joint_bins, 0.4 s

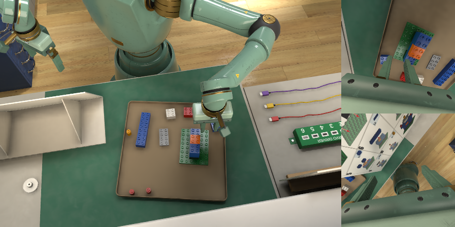R joints 133 13 -100 94 -95 103 -134, 475 -5 218, 0 0 -100, 0 -100 0, 110. L joints 120 102 -100 112 127 -116 84, 369 534 99, 2 0 -100, 57 -82 1, 30. Torso joints 199. Base. Camera 791 671 978, -40 -27 -88, -52 86 -2

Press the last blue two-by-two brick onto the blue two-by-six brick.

127 128 128 128 128 127 128 255 136 165 103 149 101 146 132 68 129 128 128 128
